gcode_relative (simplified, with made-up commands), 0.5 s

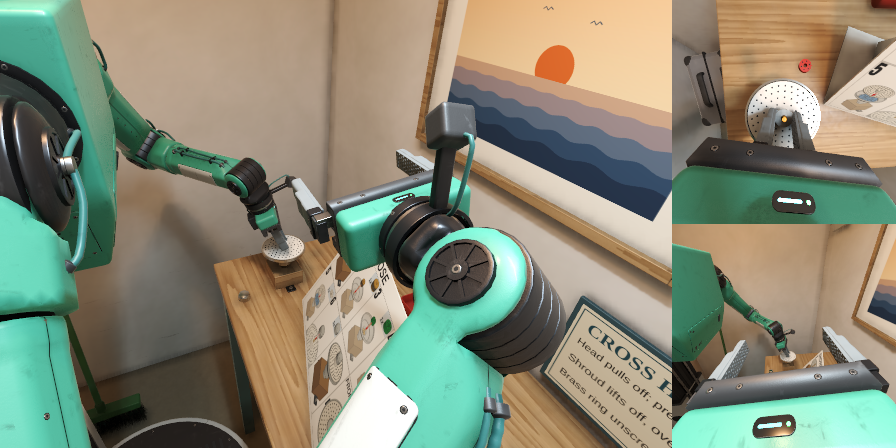R 387 -271 1395, 9 99 -7, 98 -8 17, 110. L 451 182 983, 37 -7 -93, -20 -98 -1, 23. Base. Camera 204 -585 1571, 39 74 -55, 90 -43 5

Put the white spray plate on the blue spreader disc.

T2 G91 G1 X-0.2 Y0.6 Z-0.7 A-0.1 B0.1 C0.0 S33.5
